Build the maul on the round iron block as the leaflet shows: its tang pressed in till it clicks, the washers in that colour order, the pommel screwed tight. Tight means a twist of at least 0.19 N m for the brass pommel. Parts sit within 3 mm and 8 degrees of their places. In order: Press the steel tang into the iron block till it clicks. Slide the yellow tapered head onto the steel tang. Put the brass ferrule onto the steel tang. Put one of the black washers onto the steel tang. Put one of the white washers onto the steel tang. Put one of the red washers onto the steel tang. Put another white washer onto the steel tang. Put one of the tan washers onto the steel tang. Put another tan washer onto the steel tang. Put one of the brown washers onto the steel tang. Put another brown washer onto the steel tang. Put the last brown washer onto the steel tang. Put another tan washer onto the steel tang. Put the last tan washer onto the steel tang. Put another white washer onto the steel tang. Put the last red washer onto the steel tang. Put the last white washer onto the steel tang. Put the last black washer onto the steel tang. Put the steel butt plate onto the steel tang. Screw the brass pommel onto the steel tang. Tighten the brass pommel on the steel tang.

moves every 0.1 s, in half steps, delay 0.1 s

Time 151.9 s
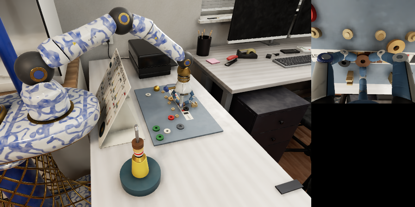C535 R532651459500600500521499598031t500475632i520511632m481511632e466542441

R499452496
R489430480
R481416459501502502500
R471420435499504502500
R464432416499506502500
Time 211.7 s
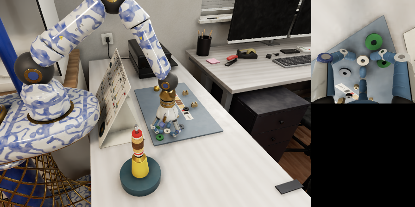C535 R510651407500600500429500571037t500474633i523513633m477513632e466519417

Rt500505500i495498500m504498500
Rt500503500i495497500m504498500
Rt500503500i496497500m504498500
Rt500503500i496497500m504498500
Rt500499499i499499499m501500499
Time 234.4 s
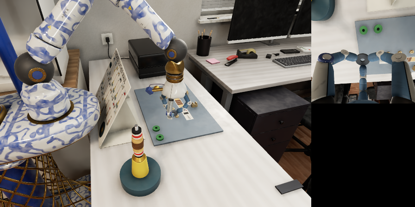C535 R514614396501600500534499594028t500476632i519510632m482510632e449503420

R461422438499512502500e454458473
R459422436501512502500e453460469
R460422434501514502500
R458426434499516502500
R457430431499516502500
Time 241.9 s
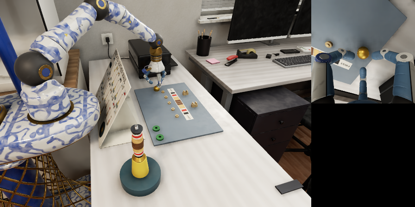C535 R499642497500600501473500596044t500470633i526515633m474515633e440533461

R500540500
R500534500
R500520500
hold
hold
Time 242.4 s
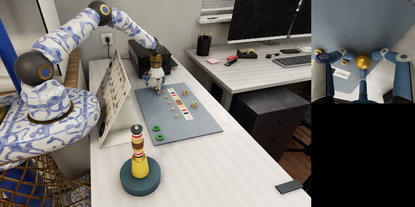C535 R499651496500600500475500597044t500470633i526515633m474515633e442539462

hold
Rt500504500i497499500m503499500
Rt500506500i495498500m504497500
Ri495497500m504497500
Rt500504500i495497500m504497500
Rt500500499i495497500m505498500
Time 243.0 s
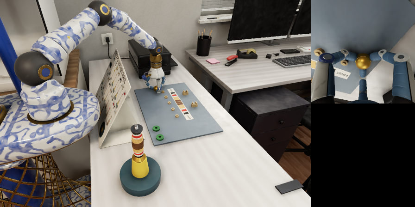C535 R499651496500600501475500597033t500476633i521512633m479512633e442539462

Rt500498500i499499500m501500500
Rt500502498i496497497m504498497
Rt500506497i491495494m508496495
Rt500508496i488494492m511494493
R500496500
R500492500i490495494
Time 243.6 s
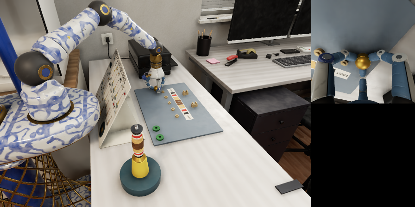C535 R499651496500600501475500597030t500477632i519511632m480511632e442539462

R500484500
R500478500
R499464498e485482500
R499448496e483470496
R498428484
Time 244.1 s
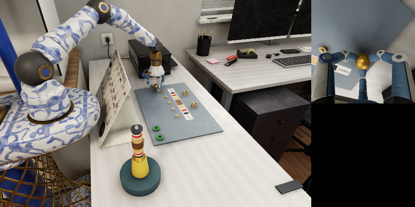C535 R499645497500600501475499597030t500477632i519511632m480511632e439534462

R497414466
R494414444
R492420428498498501500
R491424418
R490426416e475434451
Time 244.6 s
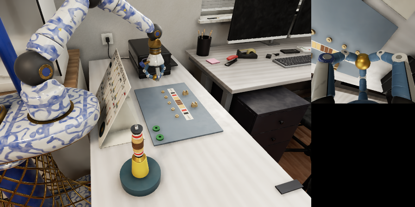C535 R498626486501600501475499597030t500477632i519511632m480511632e435519454

R490428416e474438449
R492430413498498501500e476442446
R493432409
R490434407499498502500
R490438407
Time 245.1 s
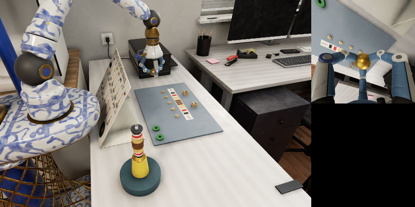C535 R496607464501600501474499596030t500477632i519511632m480511632e429502439

R492442405
R491442403498498501500
R490444399
R490448397e474472439
R492452397496498501500
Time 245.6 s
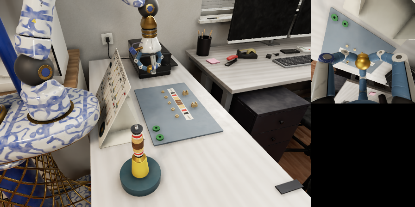C535 R493592439501600501472499596030t500477632i519511632m480511632e422490421

R489458395
R490462391499498502500
R490468389499498502500i491495495m511496495
R492474389498498501500
R490480389498498501500
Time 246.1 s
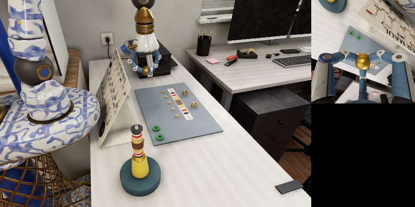C535 R491581411500600501471499596030t500477632i519511632m480511632e416485404

R489484387
R491492387498498501500
R491496387
R489498387
R489498387
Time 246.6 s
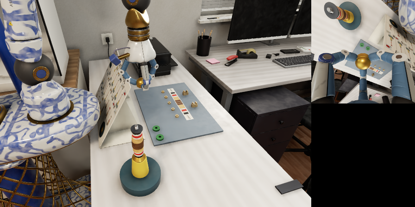C535 R488578382500600501469499595030t500477632i520511632m481512632e414484397

R490498391
R492500399e542510512
R493500419
R496498445
R499498471
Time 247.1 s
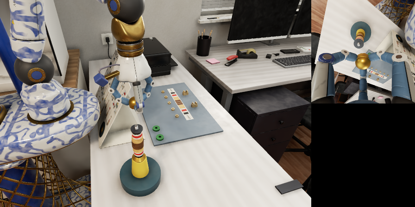C535 R486578355500600501469499595030t500477632i520511632m481512632e422486398

hold
R500498500498498501500
hold
hold
R500516500
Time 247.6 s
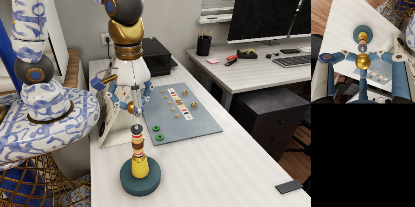C535 R485578352500600500468500595030t500477632i520511632m481512632e424486398

R500532500
R502542499t500507496i489496495m510495494
R501542498
R500538500
R498528501
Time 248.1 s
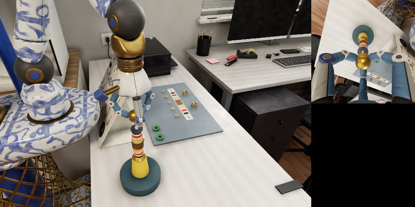C535 R486587352500600500468500595030t500477632i520511633m481512632e430489399

R501516502
R500504500
hold
hold
R500500500
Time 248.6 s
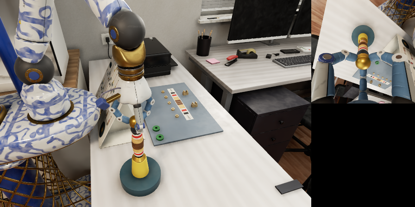C535 R486590352500600500468500595030t500477632i520511633m481512632e431489399

R500502500
R500506500
R500506500
R500506500
R498506501
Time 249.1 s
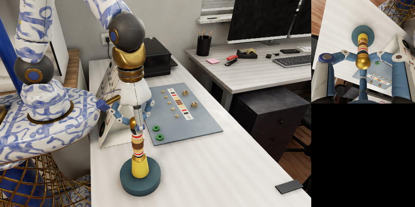C535 R486591352500600500468500595030t500477632i520511633m481512632e432489399

R498506501
R498506501
R500498500
hold
hold
hold
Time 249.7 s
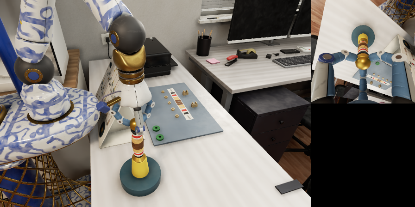C535 R486592352500600500468500595030t500477632i519511633m480511632e432489399

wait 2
R498500501500544500500
R498500501500588500500t500508495i487494492m513493492
R498500501500608500500i486493492e518510530
R498500501500610500500t500509495
R498500501500610500500e526518537
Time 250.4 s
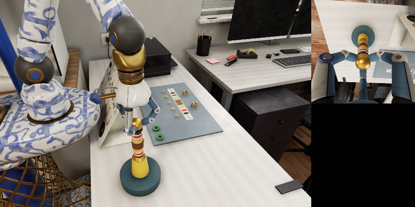C535 R486592352500600500537500593029t500477631i519511632m480511632e436491404

R498500501500608500500
R498500501500608500500e533524539
R498500501502610499500
R498500501502610499500e537532540
R496500501501610502500
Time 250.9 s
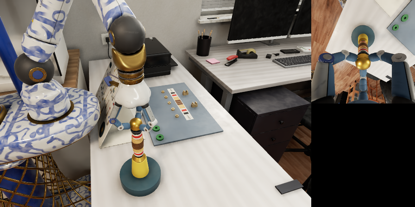C535 R486592352501600500596499529029t500477631i519511632m480512632e442496412

R496500501501608502500
R498500499500608500500e538542536
R496500499500610500500
R496500501500610500500
R496500499500608500500e538548527
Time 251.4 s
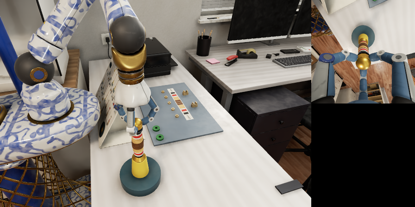C535 R486592352500600499577499436029t500478631i519512633m480512632e451506422

R496500499501608502500
R496500499501610502500
R496500499502610499500i485493490e533548516
R496500499500610500500
R496500501500610500500
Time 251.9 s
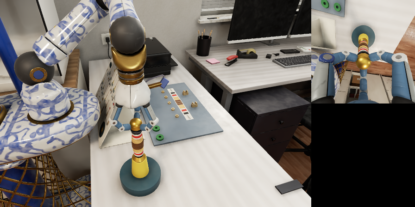C535 R486592352500600500479500402029t500478632i520511633m481512632e462521429

R496500501500610500500e527548509
R496500499502608499500
R496500499501608502500e526548504
R496498499501610502500
R496498501500610500500e521544503
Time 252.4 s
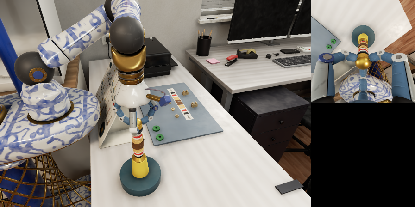C535 R486593352500600499407500464029t500477632i519511632m481511632e468533431

R496498501502602499500
R496498501502566499500
hold
R496498501500504500500
hold
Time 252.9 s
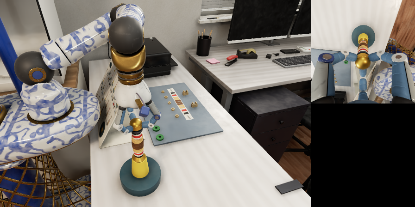C535 R486593352501600500401501512029t500477632i519511632m481511632e471538431

R498498501500500500500
hold
hold
hold
R500498500500500500500
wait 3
Rt500508495i486494492m512494493
R498500501t500504498i493497497m506497497
Rt500499500i499500500m501500500
Ri501500500m499500500
Rt500499500i501501500m499501500
R500500500t500498500i501501500m498501500
Rt500497500i502502500m498502500
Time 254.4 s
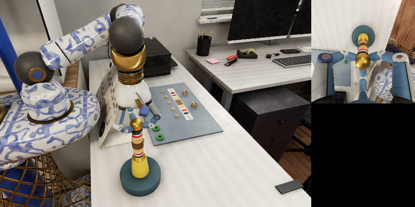C535 R486593352501600500401501512033t500475632i521512633m479512632e471538431

Rt500497500i503502500m497502500
Rm498501500
Rm499501500
hold
R500500500501472502500
R498500501501428502500m499500500e488474501
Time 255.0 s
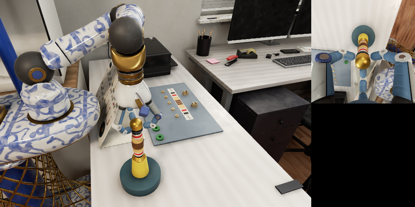C535 R486593352501600500401501512040t500471632i524514633m476514632e471538431

R498498501500400500500
R498498501499392498500e479458499
R498500501500390500500
R500500500500390500500e478458495
R500500500500392500500
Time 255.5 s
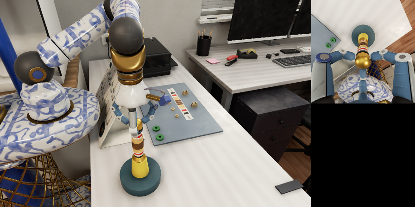C535 R486593352500600500424500435041t500471632i524514633m475514632e466528431

R500498500499392498500e473456491
R500498500499390498500
R500500500500390500500e471456485
R500500500498392501500
R500498500500392500500e468456481
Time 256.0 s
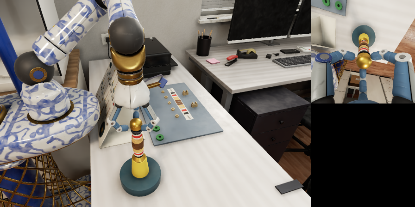C535 R485593352500600500522500402041t500471632i524514633m475514632e457514426

R498498501500392500500
R499500498500392500500e466456474
R500500500500390500500
R500498500500390500500e465458468
R500498500499392498500
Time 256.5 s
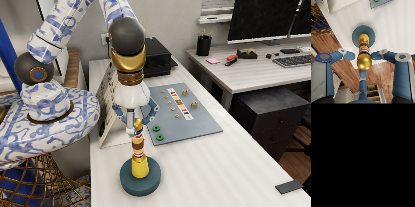C535 R485593352500600500590500456041t500471632i524514633m475514632e450504420

R500498500499392498500e464464464
R500498500500392500500
R502500499498392501500
R502500501500392500500e468476463
R501498502500392500500
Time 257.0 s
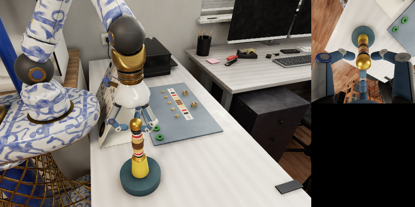C535 R486593352500600500581500559041t500471632i524514633m475514632e439494408

R500498500500392500500e473482466
R500498500499390498500
R502498499499390498500
R500498500498392501500e481490476
R500498500498420501500
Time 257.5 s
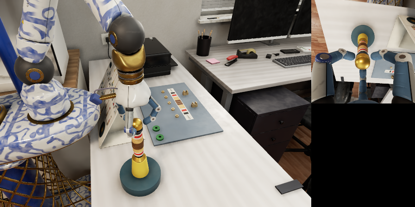C535 R486592352500600500504500600041t500471632i524514633m475514632e433490401

R500500500500462500500
hold
hold
Rt500501500i499500499
Rt500505500i495497499m504498500
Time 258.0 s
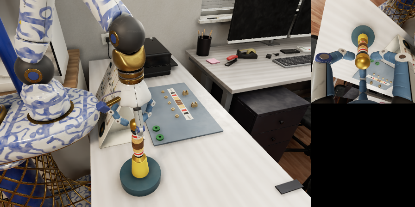C535 R485592352500600500468500595041t500472632i524514633m475514632e432489399

Ri496497500
Rt500504500i496498500m504498500
Rt500498500i496498500m504498500
Rt500499500i499500500m501500500
Rt500504498i494497496m506497496
Rt500508496i489494493m511494493
Rt500510495i486492491m514492491
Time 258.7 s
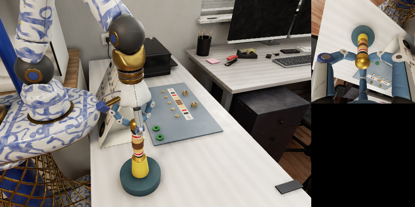C535 R485592352500600500469500595031t500476632i519511632m479512632e432489399

R500498500500528500500
R500498500500570500500t500505498i491495495m509495495e511504518
R500500500500598500500
R500500500500608500500t500506497i490494494m511494494e523512531
R500500500500610500500t500508496i488494493m512493493
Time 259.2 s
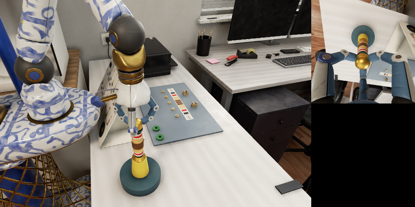C535 R486592352500600500510500599030t500476632i519510632m480512632e434490402

R498500501502610499500i487493492m513492492e528520536
R498500499502608499500
R498500499501608502500
R498500499501610502500t500508496e535530540
R498500499500610500500
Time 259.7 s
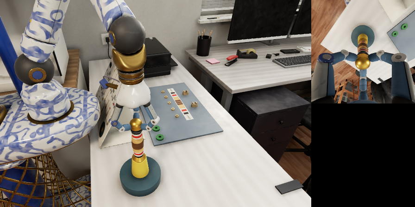C535 R486592352500600500593500537030t500477632i519511632m480512632e443497413

R496500499500608500500e538536542
R496500499500608500500
R496500499501610502500e540542535
R496500499502610499500
R496500499500608500500e537546530
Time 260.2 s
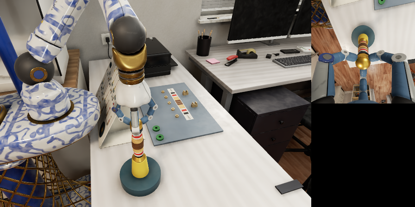C535 R486592352500600499587500451030t500477632i519511632m480512632e451505421

R494500500500608500500
R496500499501610502500i486493490e535550524
R494500500502610501500
R494500502500610500500e532550519
R494500502500608500500
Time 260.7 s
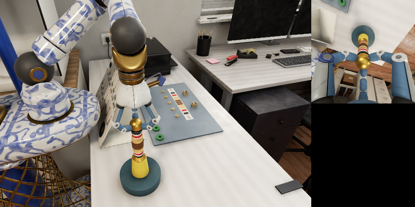C535 R486592351500600500497500400030t500477632i520511632m481512632e461519429

R496500501501608502500e528548511
R496500501502610501500
R496500501500610500500e525548508
R496498501500610500500
R496498501501610502500e524546504
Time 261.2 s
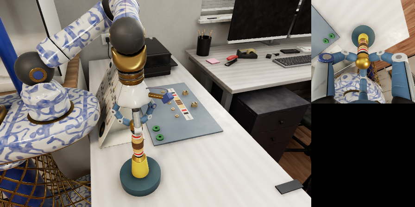C535 R486593351501600500420500440030t500477632i519511632m480512632e467529431

R496498501502608501500
R496498501500582500500
R496498501500540500500
hold
hold
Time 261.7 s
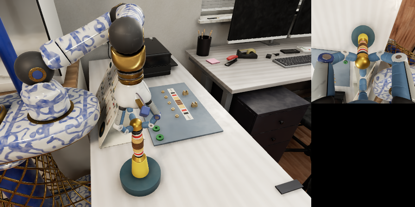C535 R486593351501600500401501512030t500476632i519510632m480511632e471537431

Rt500506497i490496495m509495495
Rt500502499i497499499m503499499
Rt500499500i501500500m499500500
Rt500499500i501501500m499501500
Rt500498499i501501499m499501499
Rt500498499i502501499m498501499
Rt500497500i503502500m497502500
R500500500t500498500i502501500m498501500
Rt500499500i502501500m498501500
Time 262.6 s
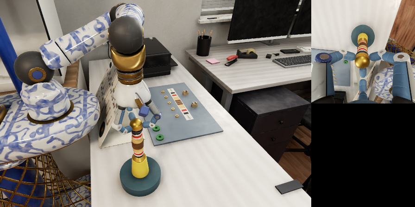C535 R485593352500600500401500512038t500471632i523512632m477513632e471537431

Ri501501500
R500500500500490500500t500501501
R500500500500452500500i501501501m500501501e494488500
R500500500500414500500
R500500500500394500500e481462499
